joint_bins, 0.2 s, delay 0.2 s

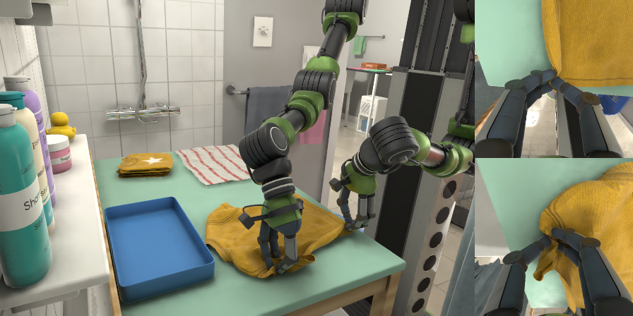R joints -37 46 39 36 -65 113, 580 234 818, 0 0 -100, 7 -100 0, 0, tips 0 -10 146, 12 4 146, -12 5 146. L joints 8 -16 126 42 -110 98, 347 188 832, 0 0 -100, 1 -100 0, 0, tips 0 4 145, 12 -7 147, -12 -7 146. Torso joints 602. Base. Camera 895 693 1238, -41 -85 -34, -91 42 3

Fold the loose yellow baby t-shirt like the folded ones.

129 125 142 128 118 132 0 128 128 128 128 128 128 128 128 128 127 128 131 129 127 131 0 128 128 128 128 128 128 128 128 128 128 128 128 128
